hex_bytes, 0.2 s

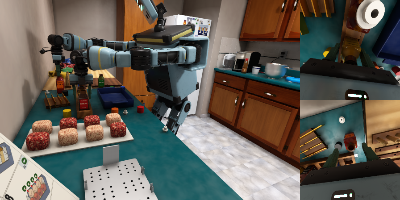R -603 235 1128, -2 100 2, -40 -2 91, 72. L -344 300 857, 0 100 1, 92 0 40, 61. Base. Camera 378, 2 32 95, 100 -7 0

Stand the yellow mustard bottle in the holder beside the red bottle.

7D17FC9CB7FE8037EC5848008008008008008006EE800800800
